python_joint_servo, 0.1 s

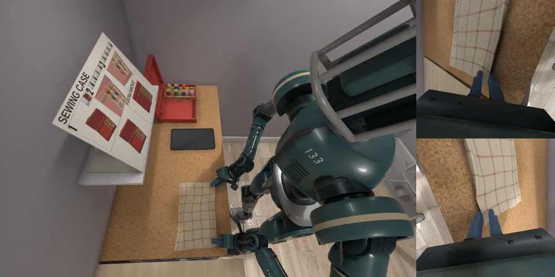R joints 1 32 -64 113 -20 -63 -16, 314 -77 22, 62 15 -77, 78 -1 62, 16. L joints 16 53 -81 118 -16 -56 1, 318 179 22, 61 -13 -78, -79 1 -62, 16. Torso joints 508. Base. Camera 419 292 949, -7 -58 -81, -100 3 7
right.servo_j([0.011, 0.559, -1.120, 1.981, -0.355, -1.093, -0.284])
right.gripper.move(0.016)
left.servo_j([0.278, 0.929, -1.408, 2.055, -0.287, -0.980, 0.019])
left.gripper.move(0.016)
torso.move(0.508)
base.move(0.000, 0.000, 0.000)

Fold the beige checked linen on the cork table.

right.servo_j([0.006, 0.566, -1.120, 1.998, -0.357, -1.104, -0.286])
left.servo_j([0.276, 0.937, -1.408, 2.069, -0.286, -0.987, 0.017])
